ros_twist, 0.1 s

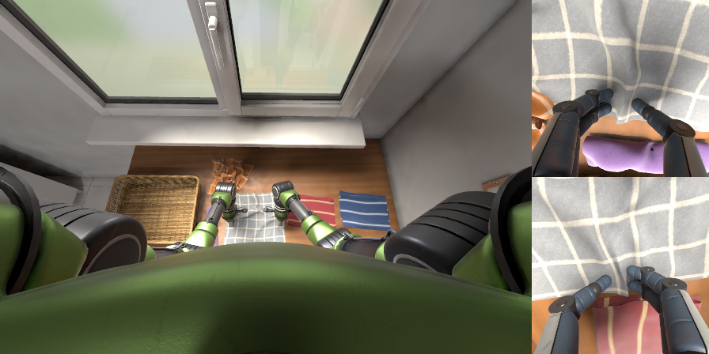R 274 -72 17, 2 0 -100, 100 0 2, 21, tips 0 -21 145, 12 17 147, -12 18 147. L 272 170 17, 1 0 -100, -100 1 -1, 26, tips 0 24 145, 12 -18 147, -12 -19 147. Base. Head 0 69. Camera 87 0 1054, 36 0 -93, 0 -100 0

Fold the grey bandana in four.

right_twist: {linear: {x: 0.000, y: 0.000, z: 0.000}, angular: {x: 0.00, y: 0.00, z: 0.00}}
right_gripper: {position: 0.013}
right_thumb: {thumb_x: 0.000, thumb_y: 0.019, thumb_z: -0.002}
right_index: {index_x: 0.000, index_y: -0.024, index_z: 0.000}
right_middle: {middle_x: 0.000, middle_y: -0.014, middle_z: 0.000}
left_twist: {linear: {x: 0.006, y: 0.000, z: -0.010}, angular: {x: 0.00, y: 0.00, z: 0.00}}
left_gripper: {position: 0.017}
left_thumb: {thumb_x: 0.000, thumb_y: -0.016, thumb_z: 0.000}
left_index: {index_x: 0.000, index_y: 0.014, index_z: 0.000}
left_middle: {middle_x: 0.000, middle_y: 0.015, middle_z: 0.000}
cmd_vel: {linear: {x: 0.000, y: 0.000}, angular: {z: 0.00}}
head: {pan: 0.00, tilt: 0.00}
